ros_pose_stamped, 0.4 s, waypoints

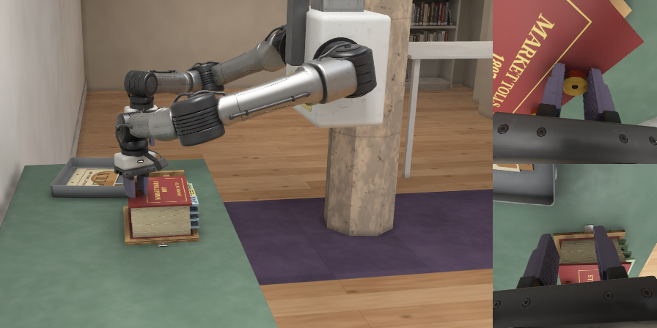R 483 -270 974, 0 0 -100, -100 -9 0, 42. L 520 -2 916, 0 0 -100, 90 44 0, 25. Base. Camera 607 1696 1519, -21 -93 -30, -98 21 2
right_pose: {position: {x: 0.4831, y: -0.2702, z: 0.9739}, orientation: {x: -0.739, y: 0.674, z: 0.002, w: 0.001}}
right_gripper: {position: 0.0422}
left_pose: {position: {x: 0.5203, y: -0.0019, z: 0.9162}, orientation: {x: -0.529, y: -0.848, z: 0.000, w: 0.001}}
left_gripper: {position: 0.0250}
base: {forward: 0.0000, left: 0.0000, turn_left: 0.000}

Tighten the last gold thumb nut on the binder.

right_pose: {position: {x: 0.4829, y: -0.2704, z: 0.9737}, orientation: {x: -0.739, y: 0.674, z: 0.002, w: 0.001}}
left_pose: {position: {x: 0.5204, y: -0.0017, z: 0.9163}, orientation: {x: -0.540, y: -0.841, z: 0.000, w: 0.001}}
left_gripper: {position: 0.0403}
base: {forward: 0.0000, left: 0.0001, turn_left: 0.000}
